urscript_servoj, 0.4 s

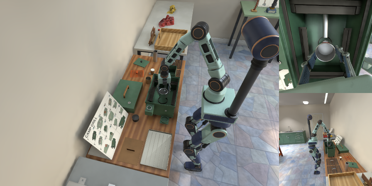R joints 31 29 19 125 -19 29 -103, 402 -97 156, -1 0 -100, -96 -27 1, 71. Torso joints 398. Base. Camera 301 971 1304, 19 -65 -74, -97 -23 -5
servoj([0.5411, 0.5131, 0.3302, 2.1847, -0.3378, 0.5037, -1.7898])
rq_move(124)
set_torso([0.398])
set_base([0.000, 0.000, 0.0000])

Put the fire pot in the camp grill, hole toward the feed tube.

servoj([0.5041, 0.5631, 0.2916, 2.1868, -0.3764, 0.4456, -1.7478])
rq_move(141)
